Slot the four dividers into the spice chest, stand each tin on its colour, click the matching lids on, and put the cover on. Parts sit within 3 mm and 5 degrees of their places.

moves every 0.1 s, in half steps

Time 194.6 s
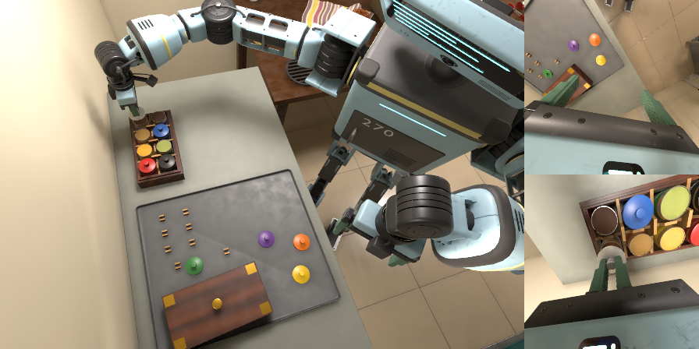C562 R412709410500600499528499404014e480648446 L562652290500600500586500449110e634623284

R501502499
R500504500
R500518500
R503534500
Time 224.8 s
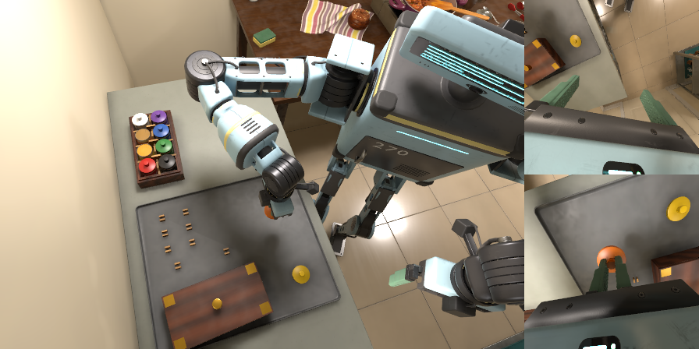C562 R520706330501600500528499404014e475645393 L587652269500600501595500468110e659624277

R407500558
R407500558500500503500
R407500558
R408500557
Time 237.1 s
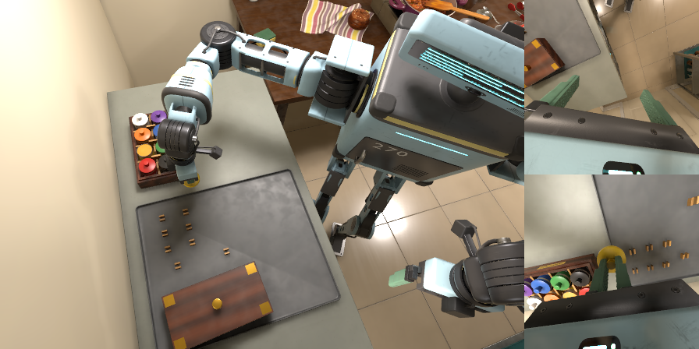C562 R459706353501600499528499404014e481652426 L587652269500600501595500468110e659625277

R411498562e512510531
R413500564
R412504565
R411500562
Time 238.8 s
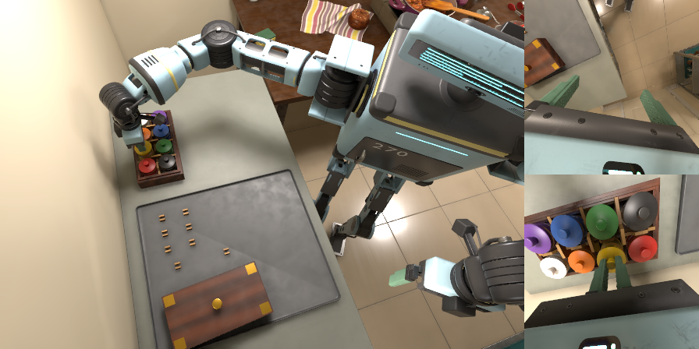C562 R421715381500600499528499404014e482652428 L587652269500600501595500468110e659624277

R501520499
R500512500
R500506500
R500504500
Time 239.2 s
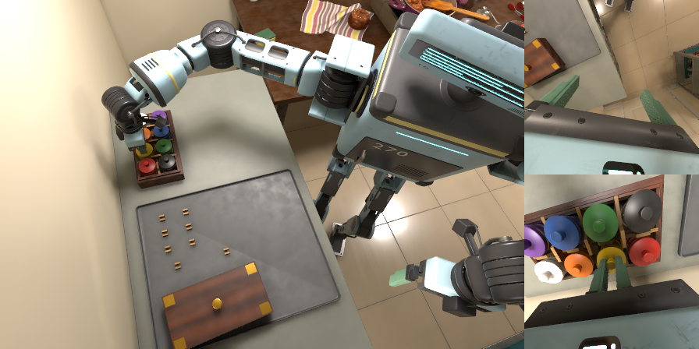C562 R421718381500600499528499404014e481652427 L588652269500600501595500468110e659624277

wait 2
R500512500
R500520500
R500528500
R500534500
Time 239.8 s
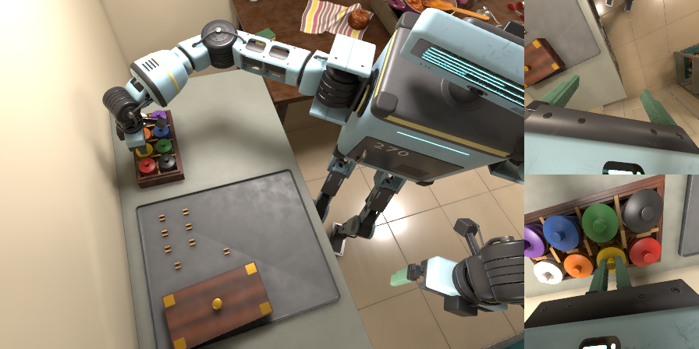C562 R421719381499600499528499404014e481652427 L588652269500600501595500468110e659624277

hold
R501532501
hold
hold
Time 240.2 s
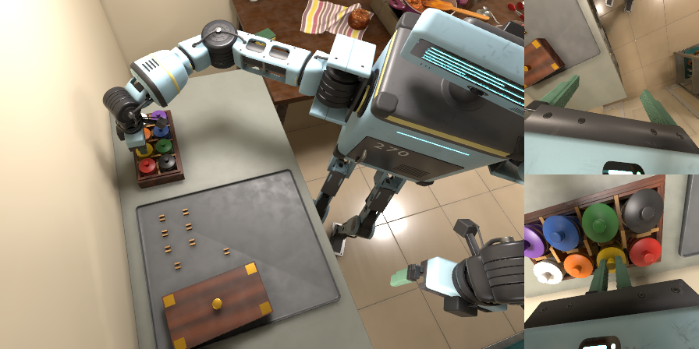C562 R421719381499600499528499404014e481652427 L588652269500600501595500468110e659624277

R500520500
R500510500
R500502500
R500498500
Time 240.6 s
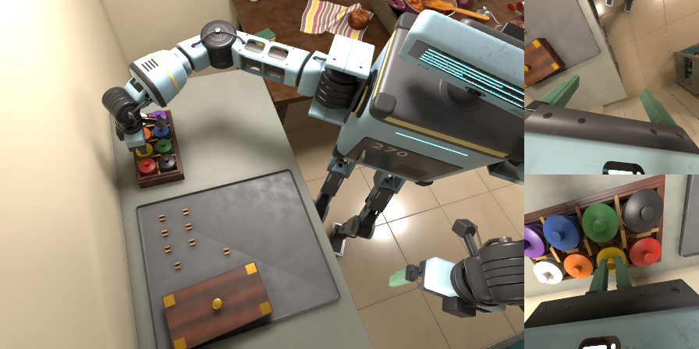C562 R421719381500600499528499404014e481652427 L587652269500600501595500468110e659624277

R501498501
R500500503
R500502503
R500504500500500500510
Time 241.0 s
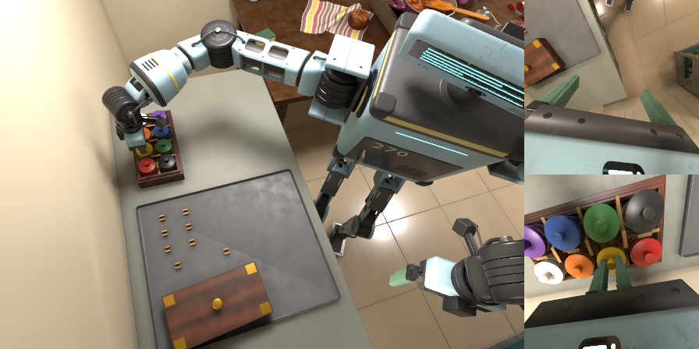C562 R421719381500600499528499404014e482652427 L588652269500600501595500468110e659624277

R500504500500500500507
hold
hold
hold
hold
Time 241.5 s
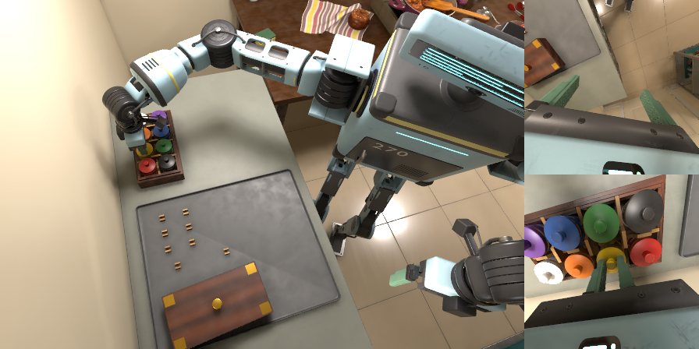C562 R421719381500600499528499404021e482652428 L588652269500600501595500468110e659624277

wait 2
R499500501
R499476501
R503450497500502500500
R515438475500510500500
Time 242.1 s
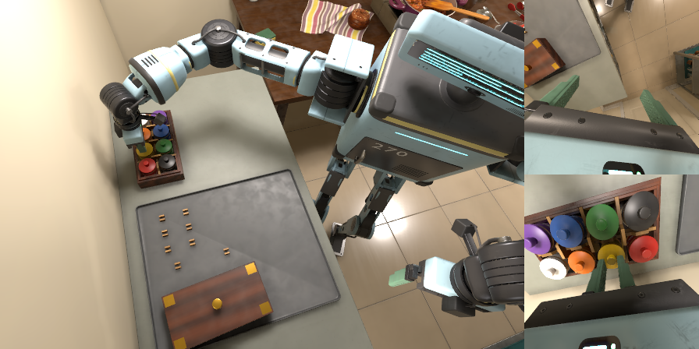C562 R421714381500600499527499404021e482652428 L587652269500600501595500468110e659624277

R527442454500518500521
R540458431500526500500
R547476418500532500500
R551490411500536500500
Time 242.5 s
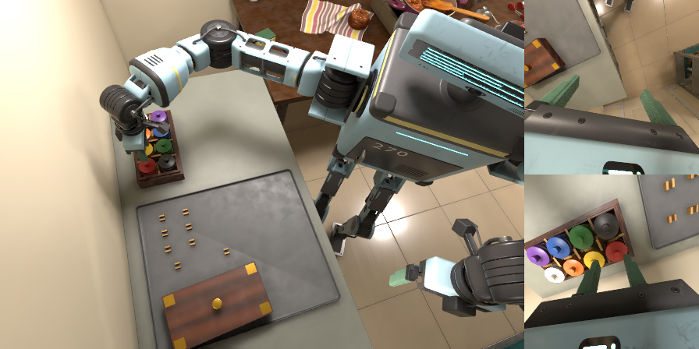C562 R429704368500600499510499400042e481651425 L587652269500600501595500468110e659624277

R552496409500536500500
R552500412500536500500
R552500412500536500500
R552500412500536500500e487486447
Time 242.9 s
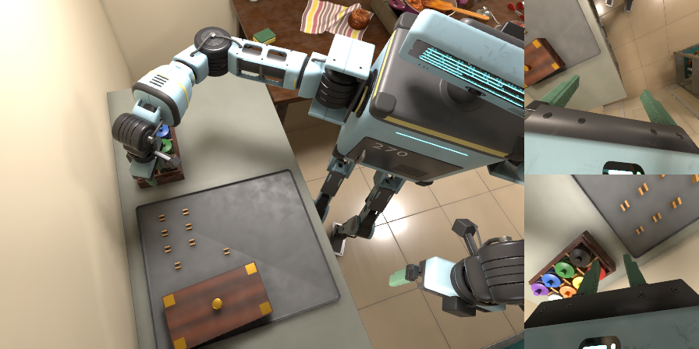C562 R440703348499600500482499402042e478650416 L587652269500600501595500468110e659624277

R551500411499536499500e485478440
R551500411499536499500
R552504412500536500500
R552502412500536500500
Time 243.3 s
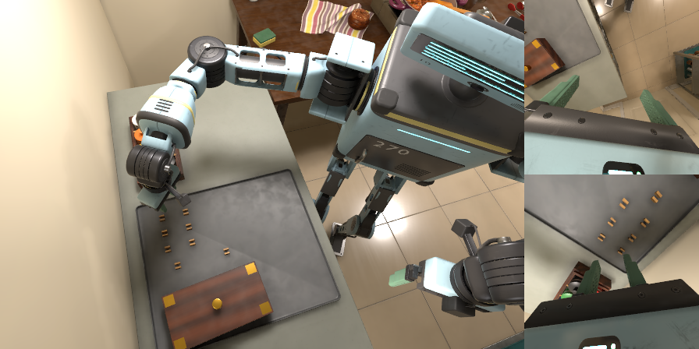C562 R451704329500600500457500410042e475646402 L587652269500600501595500468110e659623277

R552500412500536500500e499484425
R552500412500536500500
R551498411500536500500
R551500411499536499500
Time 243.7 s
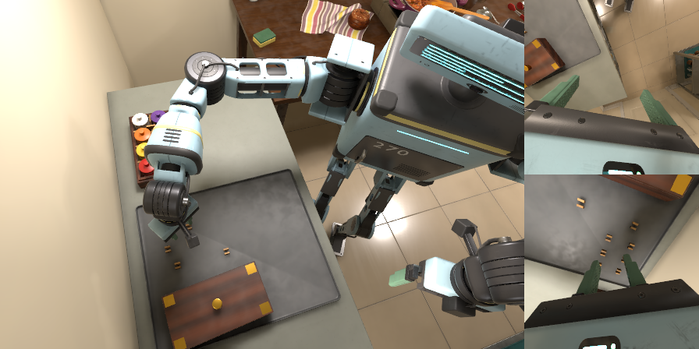C562 R462703309500600500434500424042e476643385 L587652269500600501595500468110e659623277

R552502409499536499500
R552502412500536500500
R554500411499536501500
R552502412499536501500e534492414
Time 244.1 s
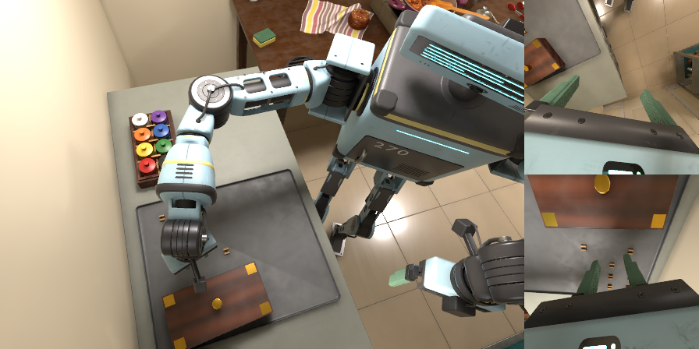C562 R473703290500600500417500445042e481642366 L587652269500600501595500468110e659623277

R551504413500534500500
R545506419500526500500
R542510429500516500500
R531516447
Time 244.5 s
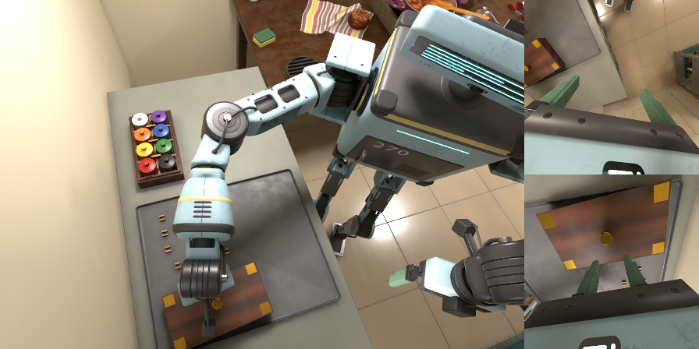C562 R483705272500600501407501463042e490642348 L587652269500600501595500468110e659623277

R520518464
R508514483
R503504494
hold
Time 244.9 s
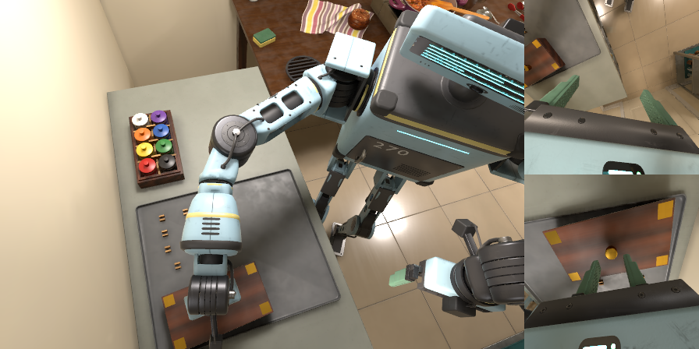C562 R486707267500600500407500463042e494644343 L587652269500600501595500468110e659623277

hold
R500518500
R500540500
R500558503500502500500
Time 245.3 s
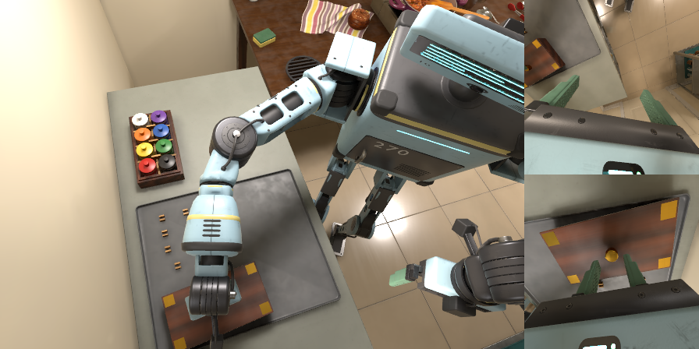C562 R486711267500600500407500463042e494646343 L587652269500600501595500468110e659623277

R500560500
R500544500
R500520500499500499460
R500506500497500500460
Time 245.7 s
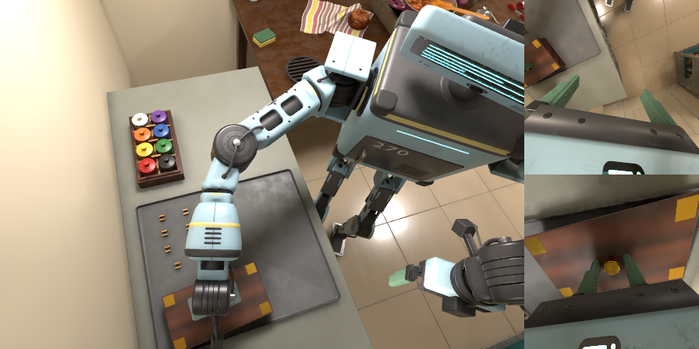C562 R486720267500600500407500464038e494651343 L587652269500600501595500468110e659623277

R500504500500500500461
hold
hold
hold
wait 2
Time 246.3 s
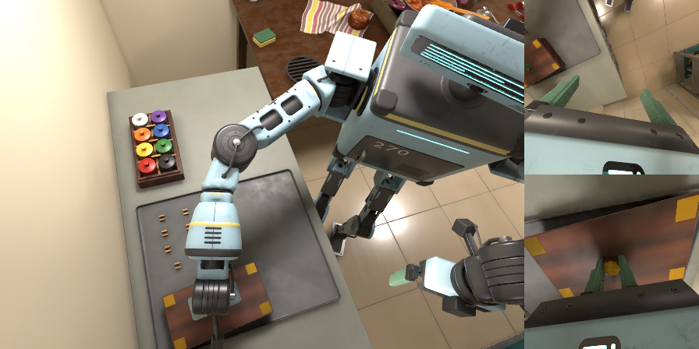C562 R486721267500600500407500464024e494651343 L588652269500600501595500468110e659623277

R500474500
R499446501
R495416506499496501500
R491408519500492500500
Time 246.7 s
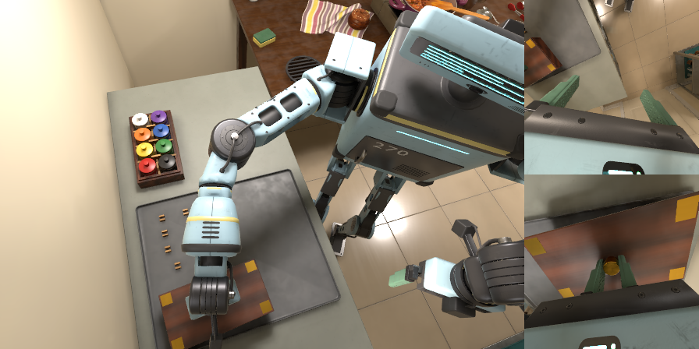C562 R486711268500600500407500463024e493646344 L587652269500600501595500468110e659623277

R479410537500486500500
R468424558500480500500e464458559
R457446575500472500500e459470576
R452464586500468500500e457486583
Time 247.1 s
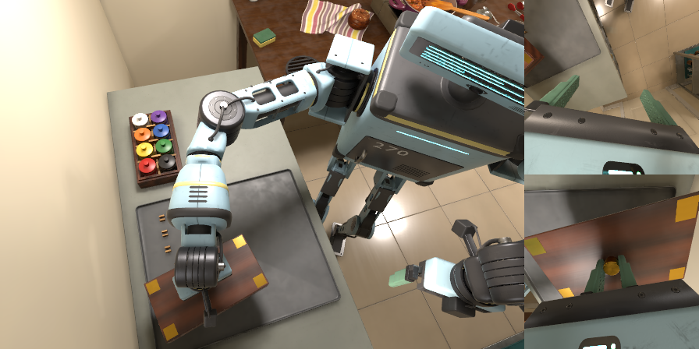C562 R480695280500600500414500449024e485638357 L587652269500600501595500468110e659624277

R448478591500468500500e460496589
R448494594501466499500e466506589
R446496592500466500500e472508589
R448496591500466500500
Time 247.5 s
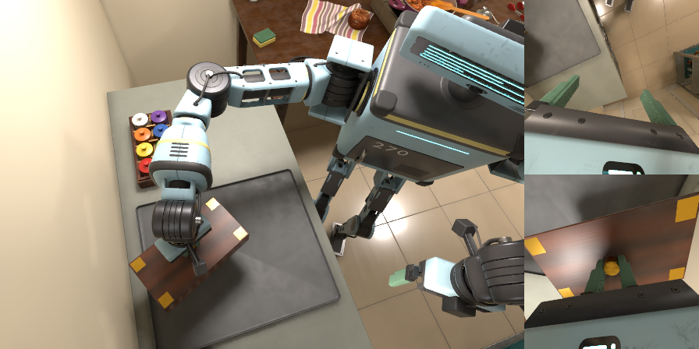C562 R468693300500600499430499428024e478638377 L587652269500600501595500468110e659623277

R449498592500466500500
R448496591500466500500
R446498592500466500500
R448498594503466500500
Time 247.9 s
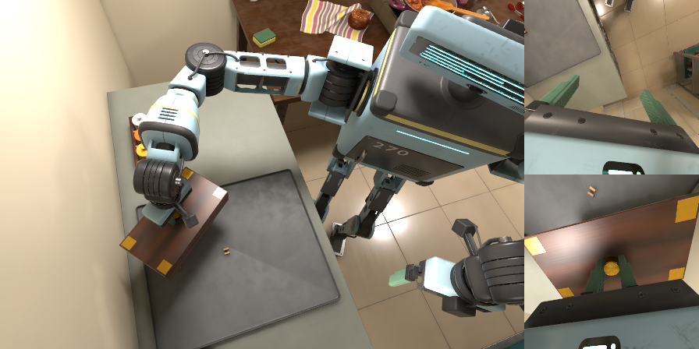C562 R458693317500600499449499414024e475642395 L587652269500600501595500468110e659623277

R448498594501466501500
R448498591500466500500
R446498592500466500500
R449498592500466500500
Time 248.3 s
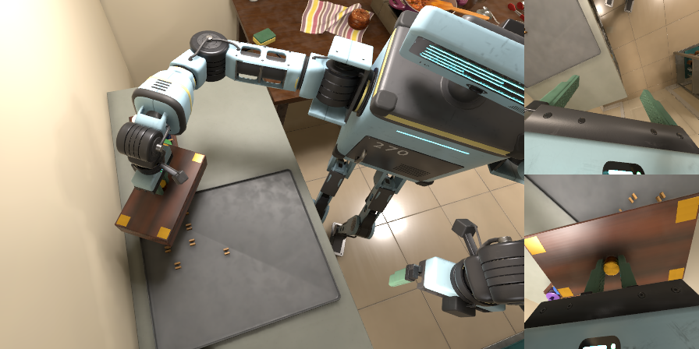C562 R445693340500600499476499403024e476646411 L587652269500600501595500468110e659623277

R448498594500466500500
R448496591500466500500
R448498591501466501500
R446498592501466501500
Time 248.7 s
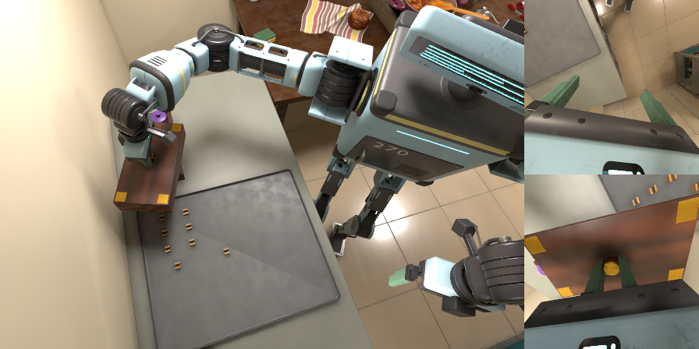C562 R434693360500600498502498400024e480650422 L587652269500600501595500468110e659623277

R448498594500466500500e512514534
R451500591500466500500e509514528
R452504584500476500500e508512521
R459506574500486500500e505506515
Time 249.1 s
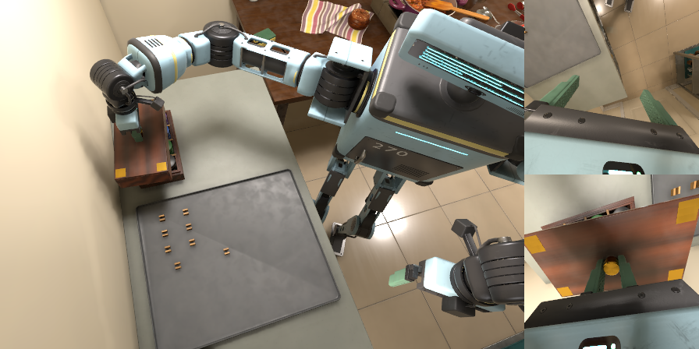C562 R423694380500600498525498403024e482653429 L587652269500600501595500468110e659624277

R469514556e503504511
R480516536501498501500e502502507
R491510516e500502503
Re499500501
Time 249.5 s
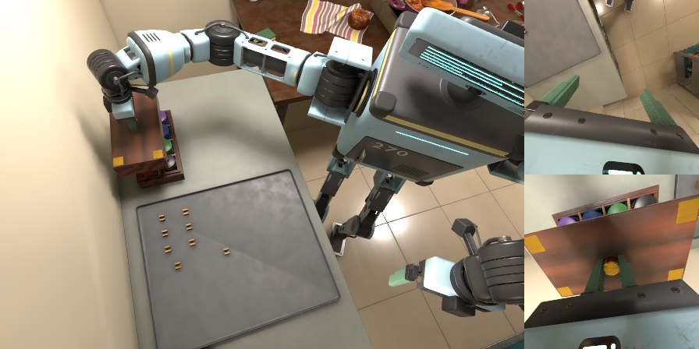C562 R418697389500600499528499404024e483653430 L587652269500600501595500468110e659624277

R500498500
hold
R504498498501500499500
R521500498505498494500
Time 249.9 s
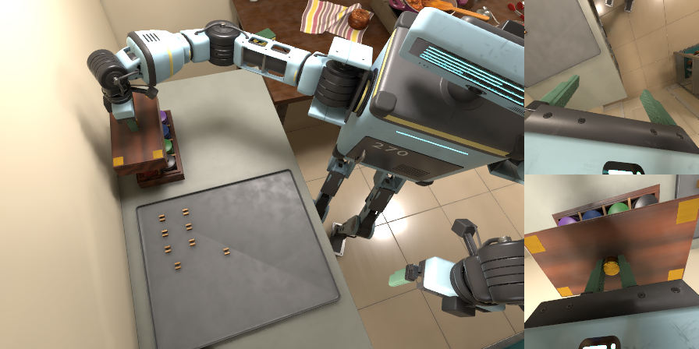C562 R419697389500600499528499404024e483653430 L587652269500600501595500468110e659624277

R537506499511494491500
R534528502510496493500
R520546502e506512511 Le500502500
R506548503
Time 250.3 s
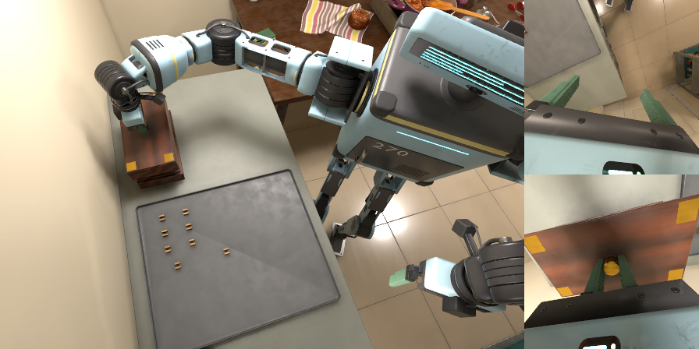C562 R425703389505600505530503405024e484654432 L588652269500600501595500468110e659624277

R500536500
R503520506
R505504510
R505502510496500499500
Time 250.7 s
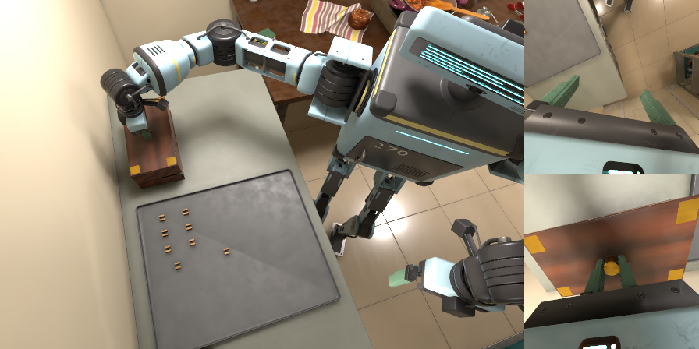C562 R425709390505600505530503405024e484655433 L587652269500600501595500468110e659624277

R503504508493500499500
R503504506493500502500
R506504503496500507500
R506504503497500509500
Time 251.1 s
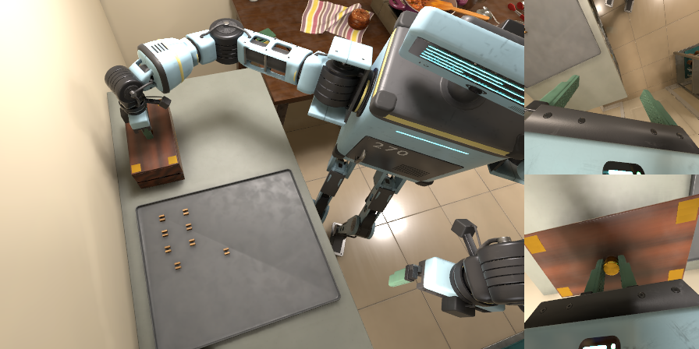C562 R426710391503600500530499405024e486656437 L587652269500600501595500468110e659624277

R504504501499500507500
R503504500499500504500
R501504499
hold
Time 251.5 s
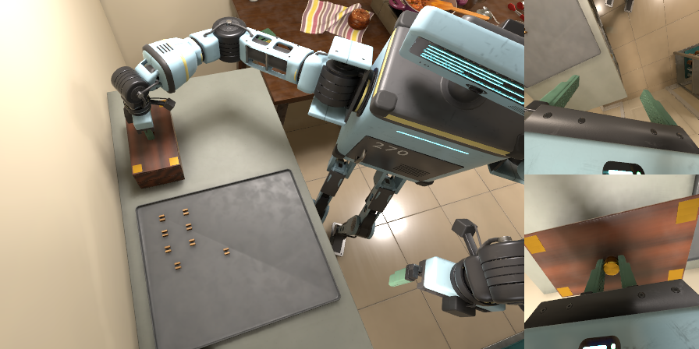C562 R426711391499600499530499405024e488657439 L587652269500600501595500468110e659624277

hold
hold
R500502500500500500512
hold
hold
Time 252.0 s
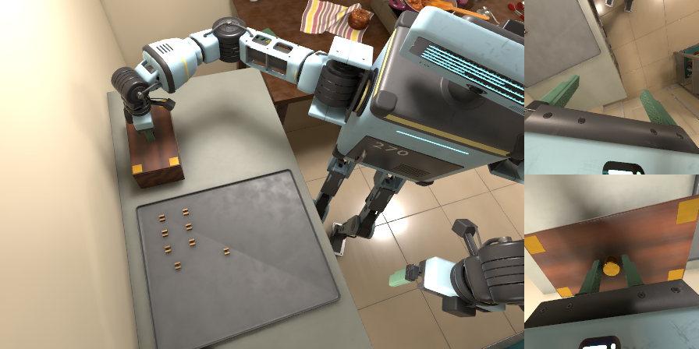C562 R426712391499600499530499405036e488657439 L587652269500600501595500468110e659624277

hold
R500482500
R500448500e499500499
R500418500e497498492
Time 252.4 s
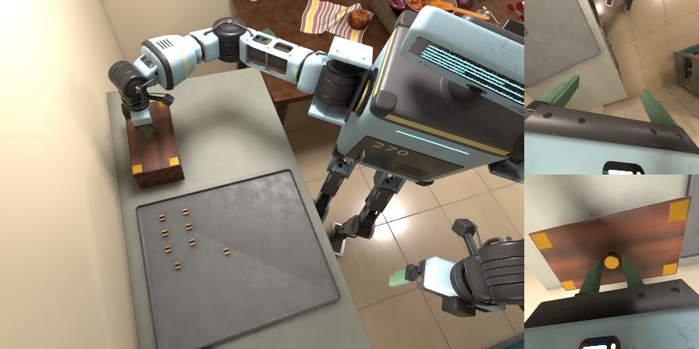C562 R426704391499600499530499405036e488657439 L587652269500600501595500468110e659624277

R500402500
R500420500
R501460499
R500492500
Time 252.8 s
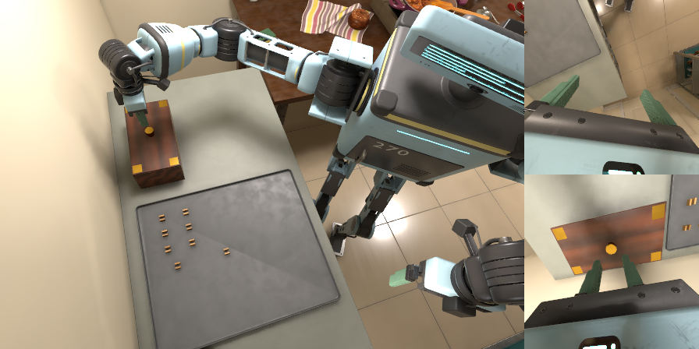C562 R426691391499600499530499405036e486655437 L587652269500600501595500468110e659624277

hold
hold
hold
hold
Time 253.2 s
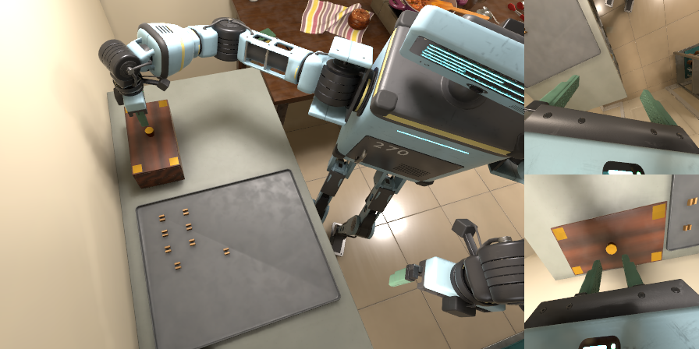C562 R426691391499600499530499405036e486655437 L587652269500600501595500468110e659624277

hold
hold
hold
hold
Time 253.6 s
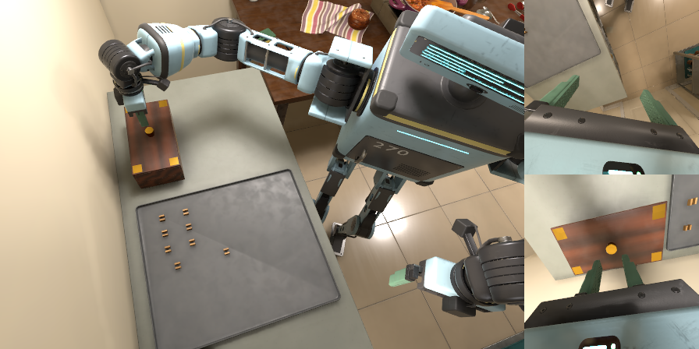C562 R426691391499600499530499405036e486655437 L587652269500600501595500468110e659624277

done
